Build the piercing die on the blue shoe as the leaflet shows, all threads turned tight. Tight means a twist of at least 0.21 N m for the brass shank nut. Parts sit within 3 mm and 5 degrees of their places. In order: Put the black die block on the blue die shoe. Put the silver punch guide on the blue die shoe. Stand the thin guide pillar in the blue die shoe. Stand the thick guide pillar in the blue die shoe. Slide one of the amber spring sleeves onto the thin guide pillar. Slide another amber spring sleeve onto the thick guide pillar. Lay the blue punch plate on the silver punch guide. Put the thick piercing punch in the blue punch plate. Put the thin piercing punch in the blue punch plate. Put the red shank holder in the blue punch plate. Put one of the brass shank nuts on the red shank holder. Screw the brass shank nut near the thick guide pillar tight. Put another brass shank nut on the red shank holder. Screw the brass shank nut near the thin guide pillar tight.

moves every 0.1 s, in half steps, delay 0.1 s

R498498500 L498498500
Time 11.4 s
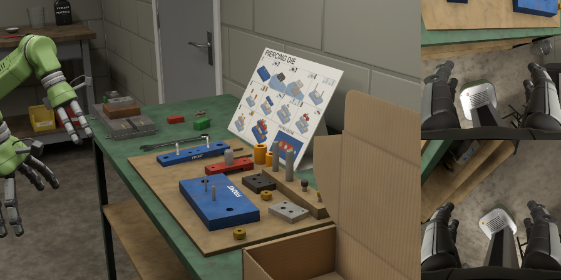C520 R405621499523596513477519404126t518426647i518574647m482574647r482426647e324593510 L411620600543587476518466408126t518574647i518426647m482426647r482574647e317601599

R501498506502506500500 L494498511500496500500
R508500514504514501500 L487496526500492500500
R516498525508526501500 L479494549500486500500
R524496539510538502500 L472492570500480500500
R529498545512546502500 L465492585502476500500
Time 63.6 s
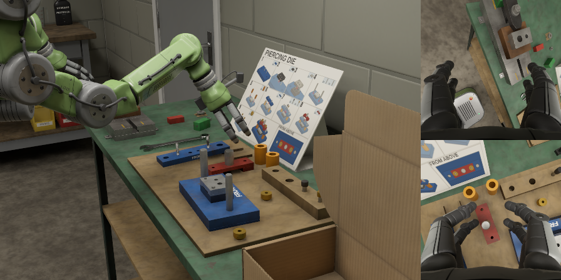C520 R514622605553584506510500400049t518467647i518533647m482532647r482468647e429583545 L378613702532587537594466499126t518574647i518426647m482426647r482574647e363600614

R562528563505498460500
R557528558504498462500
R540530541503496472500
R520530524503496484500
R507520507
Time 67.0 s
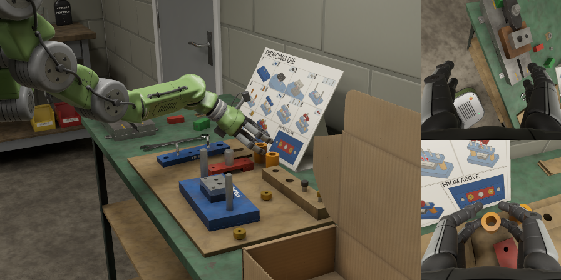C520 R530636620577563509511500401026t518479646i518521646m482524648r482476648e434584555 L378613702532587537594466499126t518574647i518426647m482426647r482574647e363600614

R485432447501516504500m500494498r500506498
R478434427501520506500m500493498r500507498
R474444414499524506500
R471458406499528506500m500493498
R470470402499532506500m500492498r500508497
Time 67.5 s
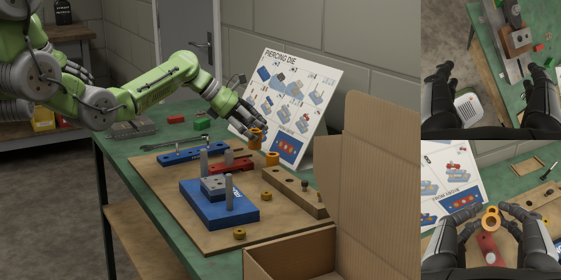C520 R525620603574567497495501400026t518479646i518521646m482524647r482476648e429586547 L378613702532587537594466499126t518574647i518426647m482426647r482574647e363600614

R471476400499532504500
R471476400497532504500r500509497
R471476398498532502500m500491498
R469476397498532502500
R469478397496532499500m500490497r500510497
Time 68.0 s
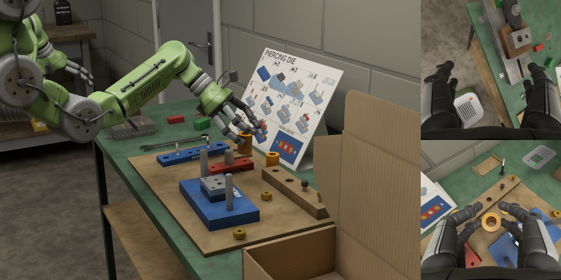C520 R517614575568570477467501406026t518479646i518521646m482524647r482476647e422588537 L378613702532587537594466499126t518574647i518426647m482426647r482574647e363600614

R469476397496532497500
R469476397494532497500m500489497
R471478398495532495500r500511497
R470482402495532495500m500489497
R471486408495528495500
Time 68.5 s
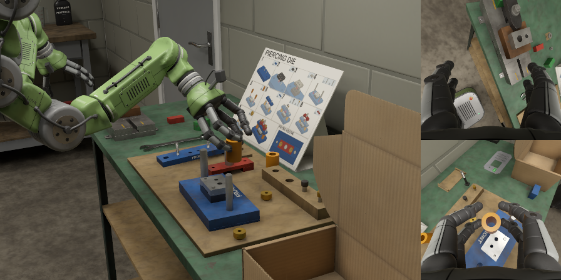C520 R509607548561567457442500418026t518479646i518521646m482524647r482477647e415589528 L378613702532587537594466499126t518574647i518426647m482426647r482574647e363600614

R480498430495522495500m500488496r500512496
R486510453495514495500
R492512476496508497500m500487496
R497506491r500513496
hold
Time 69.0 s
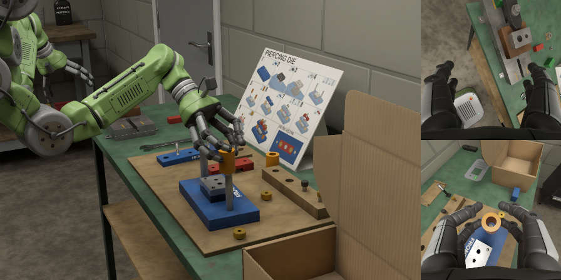C520 R505608534556563447431500427026t518479646i518521646m482523647r482477647e410590523 L378613702532587537594466499126t518574647i518426647m482426647r482574647e363600614

Rm500487496
Rm500486496r500514496
R498500498
hold
Rm500485496r500515496
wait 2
Rr500516495
Rm500484495
R498500500
Rr500517495
hold
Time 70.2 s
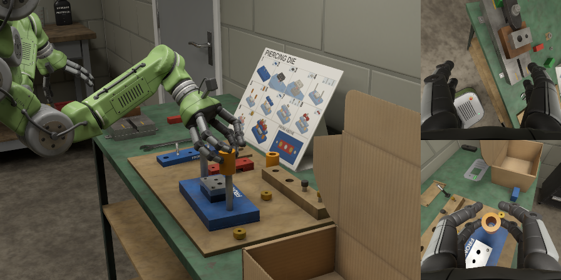C520 R505608534556563447431500428026t518479646i518521646m482523647r482477647e410590523 L378613702532587537594466499126t518574647i518426647m482426647r482574647e363600614

Rm500483494
hold
Rr500518494
R500502498m500483494
R502504500m500482494
R502506500r500519494
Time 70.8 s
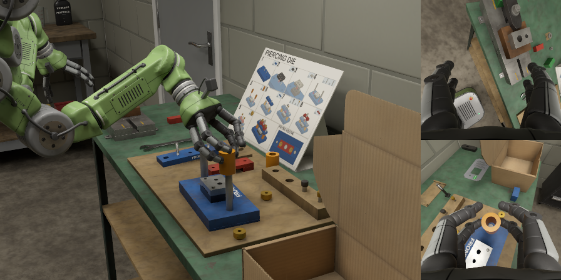C520 R505609534556563447431500428026t518479646i518521646m482523647r482477647e410590523 L378613702532587537594466499126t518574647i518426647m482426647r482574647e363600614

R500506498
R498506498
R498506498
Rm500481494r500520493
hold
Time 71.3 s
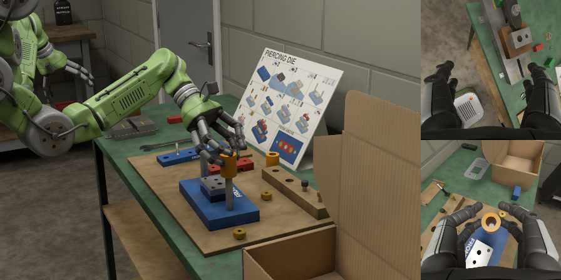C520 R505611535556563447431500428026t518479646i518521646m482523647r482477647e411590523 L378613702532587537594466499126t518574647i518426647m482426647r482574647e363600614

hold
R498508498r500521493
R496518497
R496528497m500480493
R498536498
